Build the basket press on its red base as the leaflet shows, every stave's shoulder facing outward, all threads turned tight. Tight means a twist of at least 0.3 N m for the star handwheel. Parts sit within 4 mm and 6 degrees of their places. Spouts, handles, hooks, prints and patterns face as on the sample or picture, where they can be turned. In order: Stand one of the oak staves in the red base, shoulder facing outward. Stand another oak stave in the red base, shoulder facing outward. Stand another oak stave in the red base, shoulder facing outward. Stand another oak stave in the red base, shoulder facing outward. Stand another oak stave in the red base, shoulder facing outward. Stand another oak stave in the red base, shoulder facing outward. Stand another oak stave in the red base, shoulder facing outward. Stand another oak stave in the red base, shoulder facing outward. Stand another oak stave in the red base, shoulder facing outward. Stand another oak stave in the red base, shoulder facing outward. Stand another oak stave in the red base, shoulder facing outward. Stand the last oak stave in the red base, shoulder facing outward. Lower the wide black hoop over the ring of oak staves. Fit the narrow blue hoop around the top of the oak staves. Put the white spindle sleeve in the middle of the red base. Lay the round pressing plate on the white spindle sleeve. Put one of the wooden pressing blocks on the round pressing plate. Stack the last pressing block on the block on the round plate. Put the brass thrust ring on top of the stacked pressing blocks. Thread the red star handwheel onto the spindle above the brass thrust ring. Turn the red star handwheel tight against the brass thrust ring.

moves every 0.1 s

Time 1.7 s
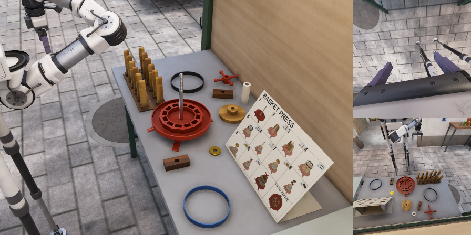C540 R368659553500600500546500411110e445620508

hold
B501502499
B505507497
B511514494
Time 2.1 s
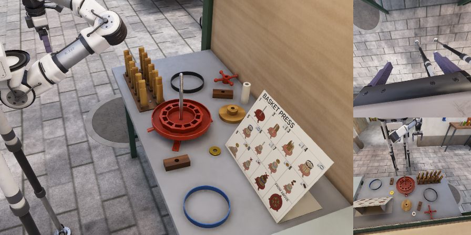C540 R369658554500600500545500411110e445620508

B516520492
B520526489
B524531487
B527536485
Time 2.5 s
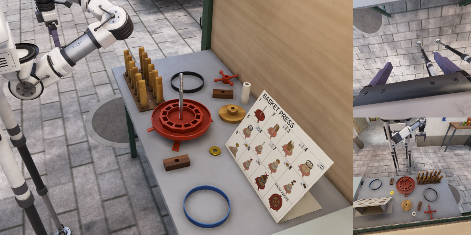C540 R376658567500600500542500409110e449620518

B530538484
B531539484
B531539484
B530539484
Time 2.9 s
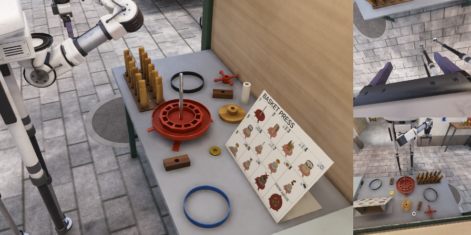C540 R386659586500600500538500407110e457620532

B528537484
B525533486
B522529488
B519524490
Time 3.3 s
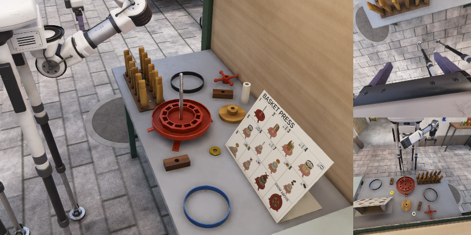C540 R394659600500600500534500406110e463621544

B514518492
B508511495
hold
hold
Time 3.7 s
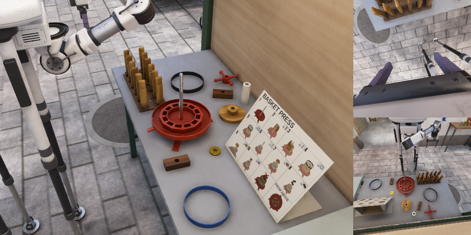C540 R397659604500600500533500405110e466621549

hold
hold
hold
hold
hold
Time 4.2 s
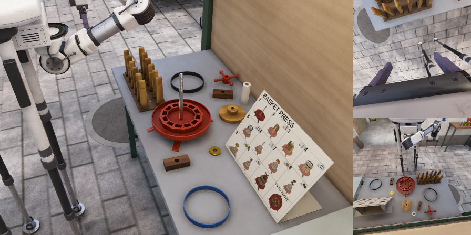C540 R397659604500600500533500405110e466620548

R504502499500496500460
R509506499500490500460
R516511497500482500460
R523515496500473500500e512523486
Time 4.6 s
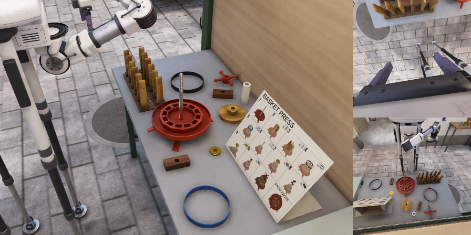C540 R399660604500600500542500409110e469626547

R530519494500466500500e510512470
R534521493500461500460e508507462
R535522493500459500460e507510463
R536523494500459500460e506515467
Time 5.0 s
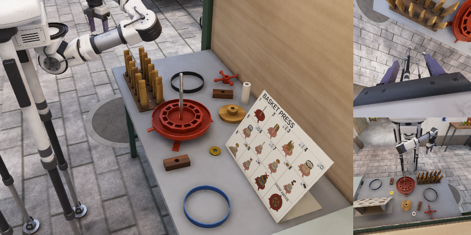C540 R415670601499600500586501449070e473632533

R536523494500458499500e505513466
R536523493500458499500e503514469
R536522493500458500500e501512470
R536522494500459500500e502519474
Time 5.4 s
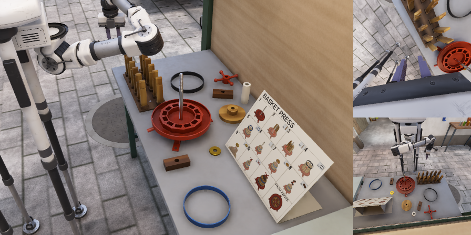C540 R429679598500600500600500501031e474638520

R536523494501459499500e500516474
R536523494501458499500e498514478
R536522494500458499500e499519481
R535522494500458500500e500527483
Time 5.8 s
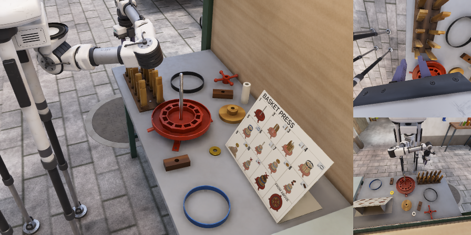C540 R447690595500600500576500565030e474646510

R536522494500458500500e499526485
R536523494500458499500e498523486
R536523494501459499500e497520487
R535522494501459499500
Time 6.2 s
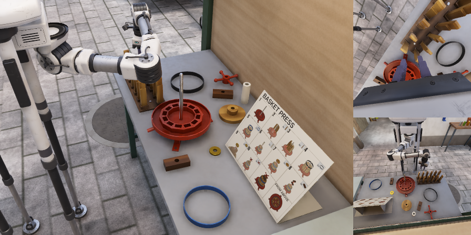C540 R461699593500600500531500595030e473657503

R532521495500462499500
R528520496500467500500
R520522497500476500500
R513524497500485499500e498509496
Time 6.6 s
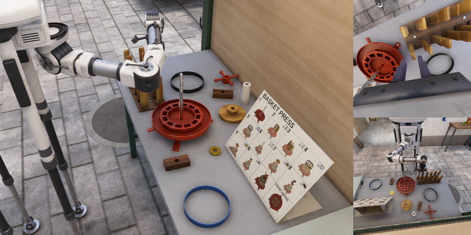C540 R475710590499600500476500597030e472664500

R506520499500493499500e499506498
R501514500e499505498
hold
R500502500
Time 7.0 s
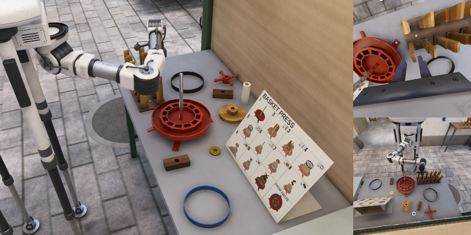C540 R476716590500600500470500595030e472666500

hold
hold
hold
R501505502500498500500
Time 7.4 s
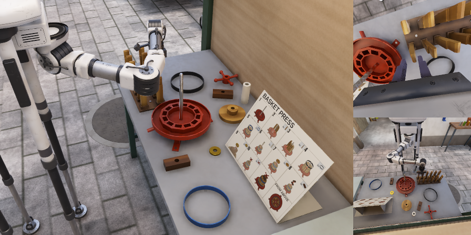C540 R476717590500600500470500595030e472666500

R503513503500496500500
R503521503500497500500
R502524502500498500500
R501521501
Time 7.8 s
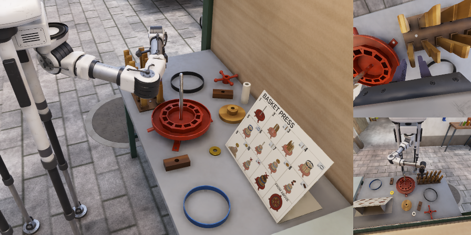C540 R477726591500600500466500594030e471670501

R500515500
R500508500
hold
hold
R500500500500500500470
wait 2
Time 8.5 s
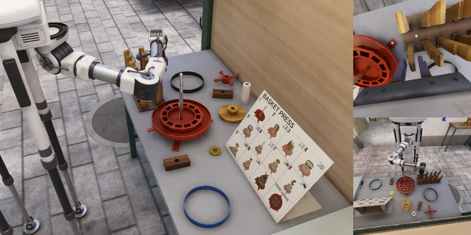C540 R477729591500600500466500594030e471672501

hold
hold
hold
hold
hold
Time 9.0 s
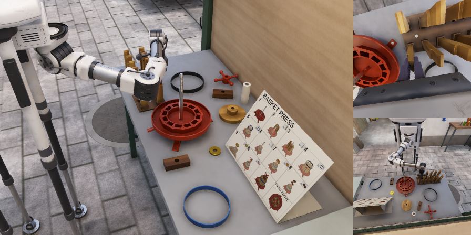C540 R477729591500600500466500594011e471672501

R500493500
R500484499
R500472497e502484498
R500463493e501479495
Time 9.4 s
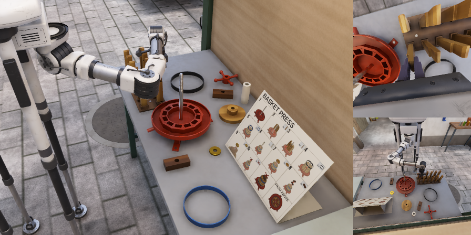C540 R477724591500600500466500594011e471669500

R499462484e497481486
R498469472e491487473
R496479457e483493459
R496486445500501500500e475497449
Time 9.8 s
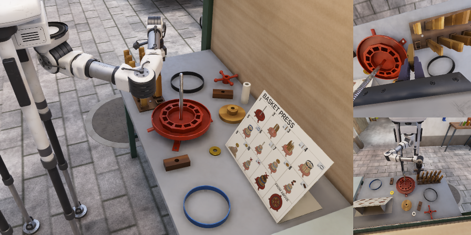C540 R476708579500600500466500594011e468663489

R499490439e468497445
R506491437e462482444
R518491439e462480452
R530491444e469490466
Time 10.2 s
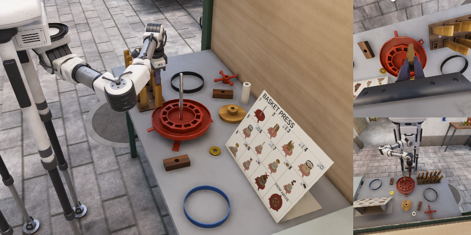C540 R479704552500600500466500594011e452658466

R542491454e480495481
R548492462499501500500e492495493
R546493470e499495499
R541495476e503497503
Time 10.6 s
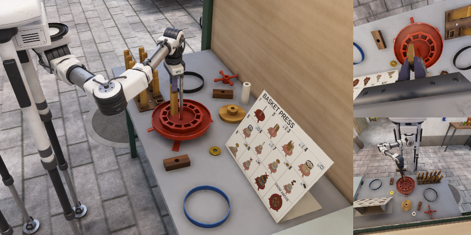C540 R498701534499600500467500595011e447656461

R533500482e505499502
R524507488e504504503
R514515494e502507501
R507521498
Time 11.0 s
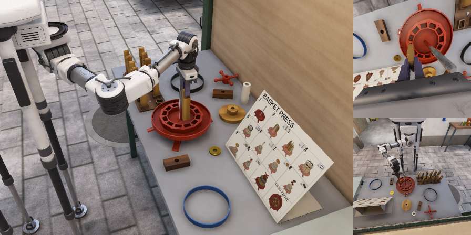C540 R509704528500600500467500594011e448657462

R503517500
R500511501
R499505501
hold
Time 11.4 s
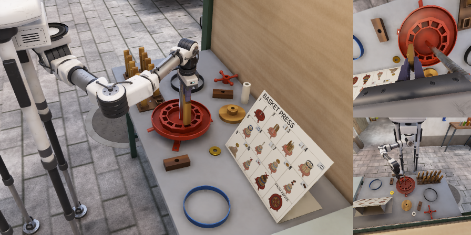C540 R509709528500600500467500594011e448660462

R500500500
R500500500
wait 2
R501501500500501500500
R501503499
R501506499
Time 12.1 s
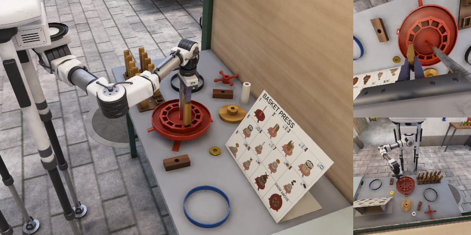C540 R509710528500600500468500595011e448661462

R501508499
R500511500
R500514501
R500514501e499503499
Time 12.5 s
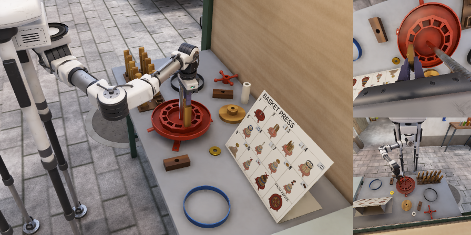C540 R510715528500600499468501595011e448663462

R500511500501500500500e498502498
R499506500e498504499
hold
hold
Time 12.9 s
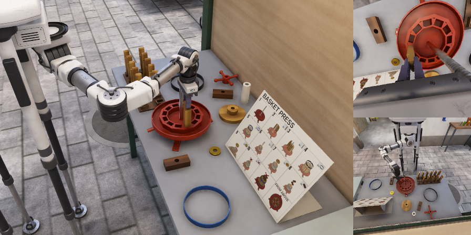C540 R510717528500600500468500595011e448664462

hold
R500501501500500500519
hold
hold
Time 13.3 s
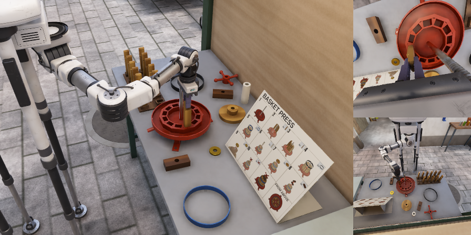C540 R510717528500600499468501595011e448664462

R500501500
hold
hold
R500498500
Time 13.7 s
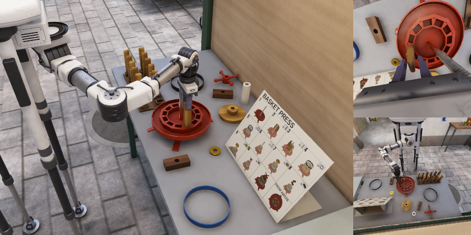C540 R510718528500600499468501595030e448664462

R500493500
R500486500
R499477500
R496472501
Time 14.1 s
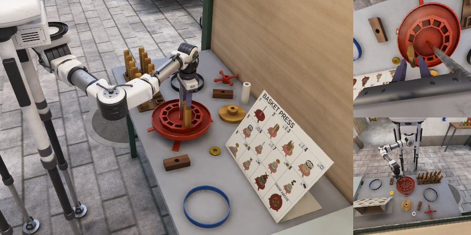C540 R509712528500600500468500595030e448662462

R488477503
R478486506e494491494
R465495511e491496492
R453500515e489501491
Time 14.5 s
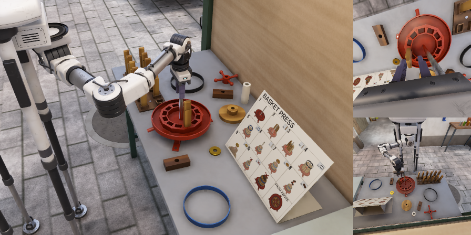C540 R500705531500600500468501595030e445658460

R445502519e489503491
R442504523e493503494
R445505531501499501500e504502504
R451505539e516501513
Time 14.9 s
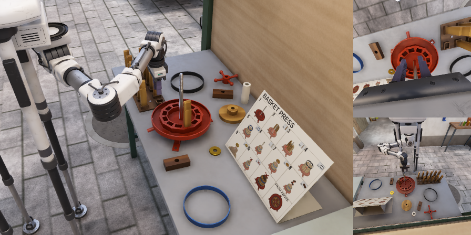C540 R476706541501600500468500595030e443659458

R460505549e531501528
R470504555e541498543
R479504558500499501500e544496550
R485504557
